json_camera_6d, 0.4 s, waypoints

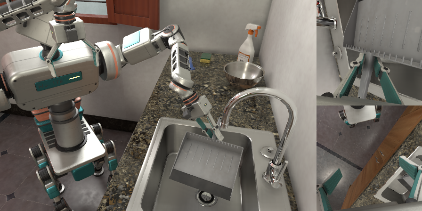R -299 -128 901, 0 82 57, 84 -31 44, 144. L 237 130 1013, 56 81 16, -60 25 76, 27. Camera 1624, 0 -82 -57
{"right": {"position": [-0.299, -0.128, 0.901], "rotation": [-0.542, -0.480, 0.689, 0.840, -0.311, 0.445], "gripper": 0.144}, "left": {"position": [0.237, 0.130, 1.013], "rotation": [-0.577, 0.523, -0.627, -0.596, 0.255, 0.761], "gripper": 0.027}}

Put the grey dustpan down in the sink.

{"right": {"position": [-0.299, -0.128, 0.901], "rotation": [-0.542, -0.481, 0.689, 0.840, -0.311, 0.445], "gripper": 0.144}, "left": {"position": [0.213, 0.258, 1.026], "rotation": [-0.601, 0.357, -0.715, -0.635, 0.331, 0.698], "gripper": 0.000}}
